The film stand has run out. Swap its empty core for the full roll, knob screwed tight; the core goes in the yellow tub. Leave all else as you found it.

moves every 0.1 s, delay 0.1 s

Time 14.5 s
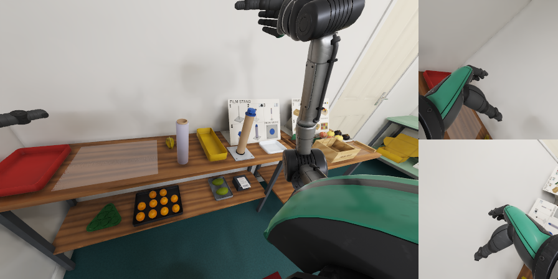C533 R529478371427495569568486571096t515488623i521606624m504606625r487607622l472604602e575565322 L418529306516494599598515485096t515512623i521394624m504394625r487393622l472396602e432606204 E461527

R500501500 L500501500
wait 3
B500499500
B500498499
B501498499
B501497499
B501496498
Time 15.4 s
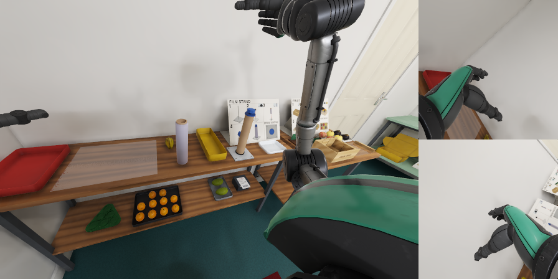C533 R529478371427495569569486571096t515488623i521606624m504606625r487607622l472604602e575565322 L418529306516494599598515485096t515512623i521394624m504394625r487393622l472396602e432606204 E461527

B501495498
B502495497
B502494497
B502493497
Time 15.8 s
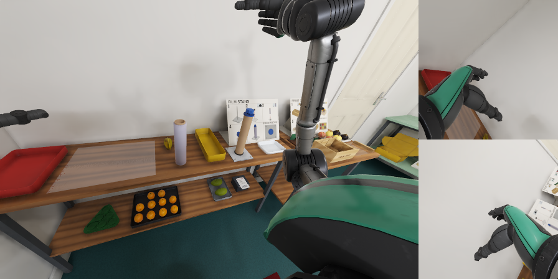C533 R529478371427495569569486571096t515488623i521606624m504606625r487607622l472604602e575565322 L418529306516494599598515485096t515512623i521394624m504394625r487393622l472396602e432606204 E461527

B502492497
B502491496
B502491495
B503490496
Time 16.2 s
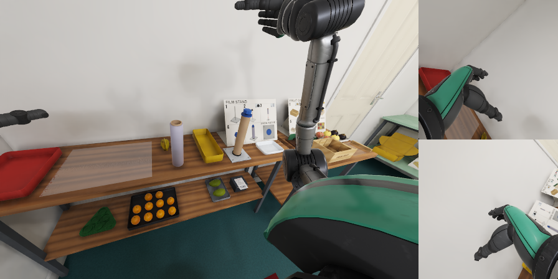C533 R529478371427495569568486571096t515488623i521606624m504606625r487607622l472604602e575565322 L418529306516494599598515485096t515512623i521394624m504394625r487393622l472396602e432606204 E461527

B503490496
B503489495
B503489495
R501501499 B503489495
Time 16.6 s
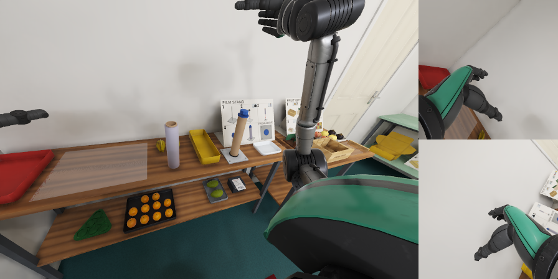C533 R529478371427495569568486572096t515488623i521606624m504606625r487607622l472604602e575565322 L418529306516494599598515485096t515512623i521394624m504394625r487393622l472396602e432606204 E461527

B503489495
B503489495
B503489495
B503489495
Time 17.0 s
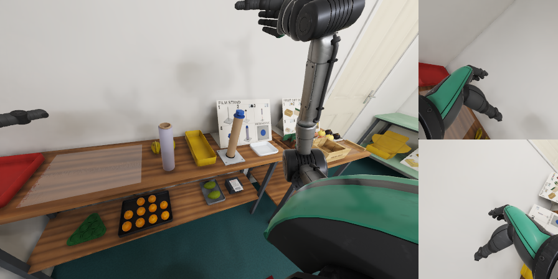C533 R529478371427495569568486571096t515488623i521606624m504606625r487607622l472604602e575565322 L418529306516494599598515485096t515512623i521394624m504394625r487393622l472396602e432606204 E461527

B503489495
B503489495
B502490495
B502490496
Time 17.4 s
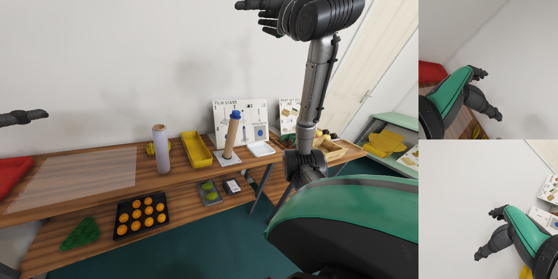C533 R529478371427495569568486572096t515488623i521606624m504606625r487607622l472604602e575565322 L418529306516494599598515485096t515512623i521394624m504394625r487393622l472396602e432606204 E461527

B502491496
B503492496
B502493497
B502493497
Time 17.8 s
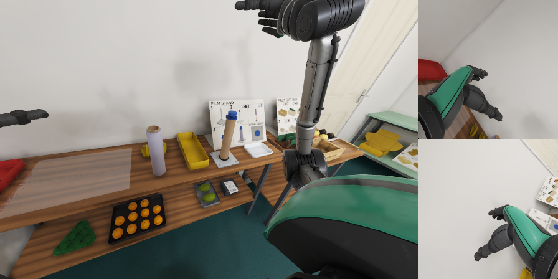C533 R529478371427495569568486572096t515488623i521606624m504606625r487607622l472604602e574565322 L418529306516494599598515485096t515512623i521394624m504394625r487393622l472396602e432606204 E461527

B502493497
B502494497
B501495498
hold
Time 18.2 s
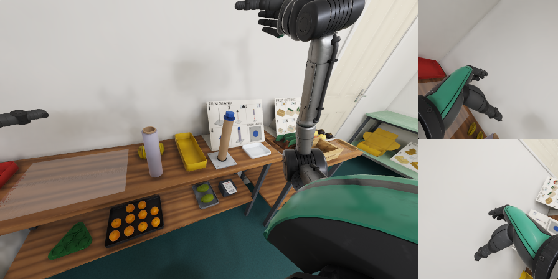C533 R529478371427495569568486572096t515488623i521606624m504606625r487607622l472604602e575565322 L418529306516494599598515485096t515512623i521394624m504394625r487393622l472396602e432606204 E461527

B501498499
hold
hold
hold
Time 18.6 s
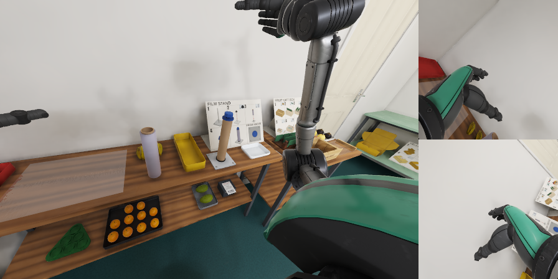C533 R529477371427495568568486572096t515488623i521606624m504606625r487607622l472604602e575566322 L418529306516494599598515485096t515512623i521394624m504394625r487393622l472396602e432606204 E461527

hold
hold
hold
hold
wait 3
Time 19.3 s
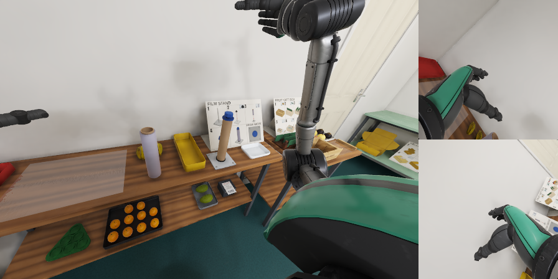C533 R529478371427495569568486572096t515488623i521606624m504606625r487607622l472604602e575566322 L418529306516494599598515485096t515512623i521394624m504394625r487393622l472396602e432606204 E461527

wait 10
E499508
E494532
E488565
E483598
E479618
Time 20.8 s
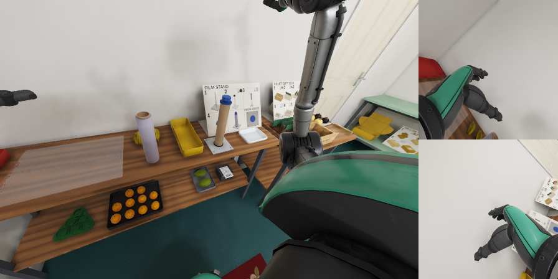C541 R525474373426495567567486573096t515488623i521606624m504606625r487607622l472604602e572562325 L415526305513494599598515488096t515512623i521394624m504394625r487393622l472396602e432603203 E460535

E479619
E482600
E488566
hold
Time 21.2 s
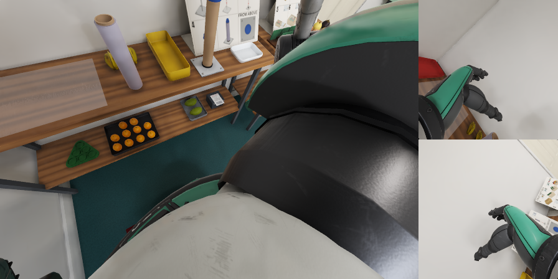C567 R512466380420495560560486578096t515488623i521606624m504606625r487607622l472604602e563553336 L408517303505494600599515496096t515512623i521394624m504394625r487393622l472396602e433594204 E455561

hold
hold
hold
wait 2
R501504501498499499500t500502501i500498501m500498500r500498500l500499501
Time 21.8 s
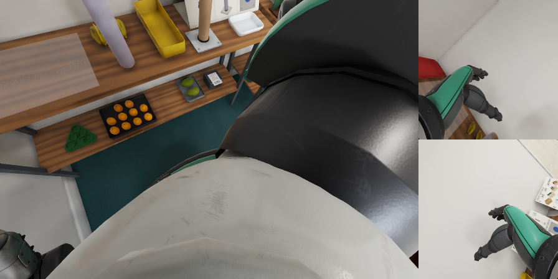C571 R510464382420495559559486579096t515488623i521606624m504606625r487607622l472604602e561552338 L407516303504494600599515497096t515512623i521394624m504394625r487393622l472396602e434593204 E454566

R503508504496498497500t500507501i500493501m500492500r500492500l500495503
R506514508493496493500t500511501i500489501m500488500r500488500l500492504
R508520511491494491500t500512500i500487500m500488500r500488500l501492504
R509524512489492489500t500512500i500489500m500488500r500488500l501492504
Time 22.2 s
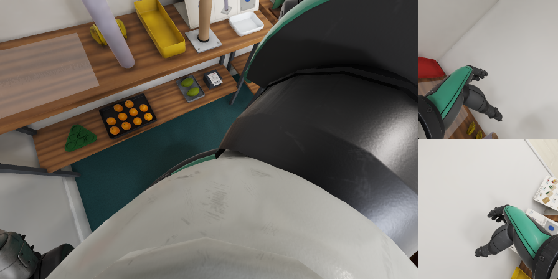C571 R511468384417504556555488582083t515497624i521596626m504596625r488596622l472598606e562552338 L407516303504494600599515497096t515512623i521394624m504394625r487393622l472396602e434593204 E454566

R509525513488492489500t500502500i500499500m500499500r500494500l500494503
R509525514487492488500t500511500i500495500m500496500r500494500l500492502
R509525514487492488500t500504500i500498500r500498500l500495501
R509525514487492488500t500504500i500496500m500495500r500497500l500498500
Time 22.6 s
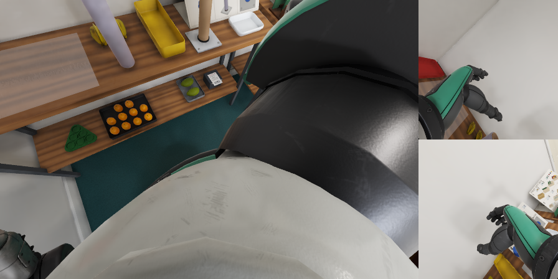C571 R514479389414526544544495590065t515508624i521588626m504589625r488587622l473587610e564552338 L407516303504494600599515497096t515512623i521394624m504394625r487393622l472396602e434593204 E454566

R509525514487493488500t500504500i500498500m500499500
R509525515487493488500t501515499i500492500m500497500
R508526515487492488500t500502500i500499500m500499500
R508526515488492488500t500495500i500501500m500498500
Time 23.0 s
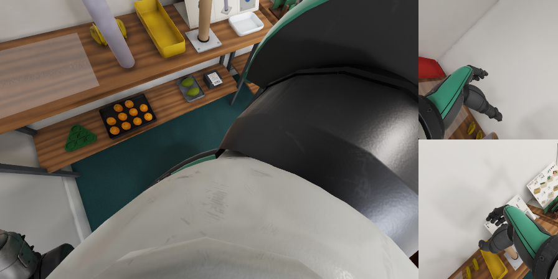C571 R518490394416546528534506594051t516518624i521582626m504586625r488585622l473583611e567549338 L407516303504494600599515497096t515512623i521394624m504394625r487393622l472396602e434593204 E454566

R508526514488492488500e519481497
R508526514487493488500e524476495
R508526515487493488500e525471494
R508526515488492488500e523470493
